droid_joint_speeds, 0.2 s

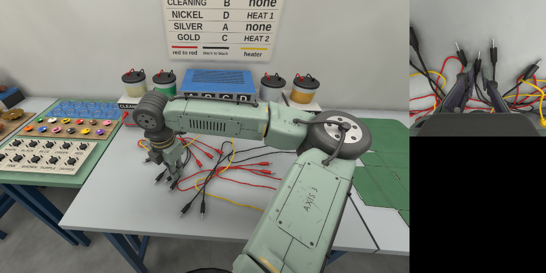R joints 42 101 -82 125 98 -93 -64, 609 126 821, 10 -7 -99, 54 84 0, 16. Torso joints 564. Base. Camera 240 5 1301, 75 5 -66, 6 -100 0

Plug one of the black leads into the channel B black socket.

[-0.01, 0.00, 0.00, -0.01, 0.00, 0.00, 0.04, 1.00, 0.000, 0.000, 0.000, 0.00]
